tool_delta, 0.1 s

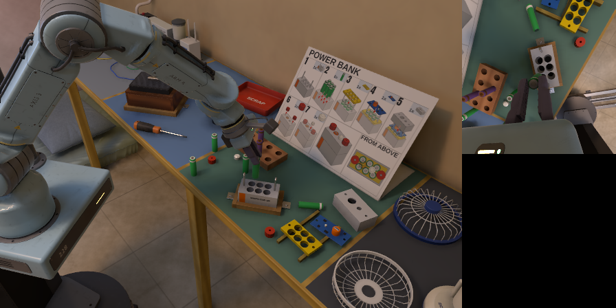R 59 587 704, 48 87 -13, -26 0 -97, 17. Base. Camera 725, 0 63 78, 100 0 0

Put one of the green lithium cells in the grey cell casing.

R522505520500501500497 B500500500
